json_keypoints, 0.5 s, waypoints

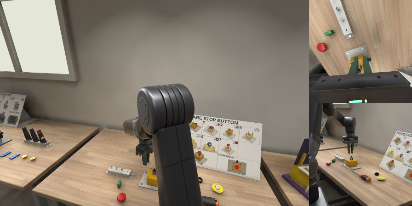R 434 336 101, 0 0 -100, 100 -4 0, 14. Base. Camera -85 41 639, 85 40 -34, 43 -90 0
{"arm": {"points": [433.1, 335.7, 220.8, 416.7, 336.7, 100.8, 450.3, 335.3, 100.9]}, "base": [0.0, 0.0, 0.000]}

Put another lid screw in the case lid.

{"arm": {"points": [415.8, 381.9, 213.0, 405.4, 367.0, 92.9, 426.6, 396.9, 93.0]}, "base": [0.1, 0.0, 0.000]}
